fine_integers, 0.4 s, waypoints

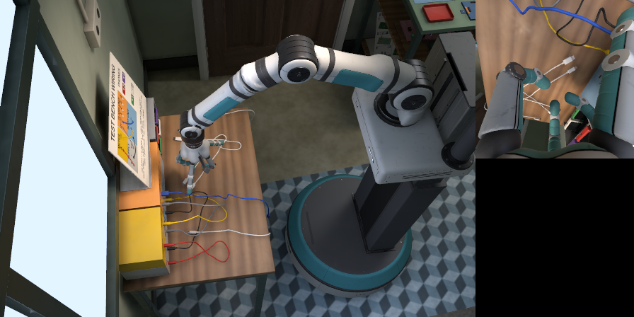R 691 -39 913, 0 -1 -100, 82 -57 0, 33, tips 0 -24 132, 113 -37 129, 15 20 133, -14 20 132, -110 -36 132. Base. Camera 628 781 2360, -5 -49 -87, -99 11 0
69111,-3872,91342,27803,14527,-47,3325,0,-2442,13223,11281,-3650,12927,1494,2013,13264,-1433,1974,13230,-11002,-3558,13184,0,0,0

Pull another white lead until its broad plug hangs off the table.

68976,-6034,88540,30240,8531,-51,2129,0,-1789,13029,11218,-3639,12980,1110,1464,13080,-1106,1472,13042,-11213,-3662,12975,0,-1,0
